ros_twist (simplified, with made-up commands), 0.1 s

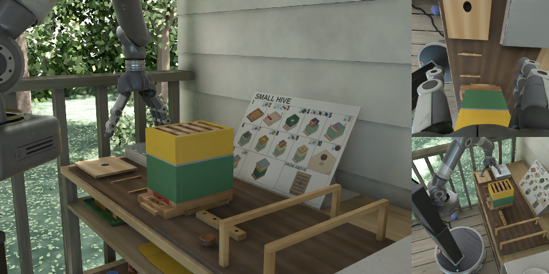R 615 -21 178, -1 0 -100, 81 -58 -1, 152, tips 0 -93 176, 30 91 178, 0 90 178, -30 91 178. Base. Camera -542 -611 445, 93 30 -23, 30 -95 0

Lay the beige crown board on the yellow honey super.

twist: {linear: {x: 0.067, y: 0.212, z: -0.105}, angular: {x: 0.00, y: -0.03, z: -0.01}}
gripper: {position: 0.152}
thumb: {thumb_x: 0.000, thumb_y: 0.000, thumb_z: 0.000}
index: {index_x: 0.000, index_y: 0.000, index_z: 0.000}
middle: {middle_x: 0.000, middle_y: 0.000, middle_z: 0.000}
ring: {ring_x: 0.000, ring_y: 0.000, ring_z: 0.000}
cmd_vel: {linear: {x: 0.000, y: 0.000}, angular: {z: 0.00}}
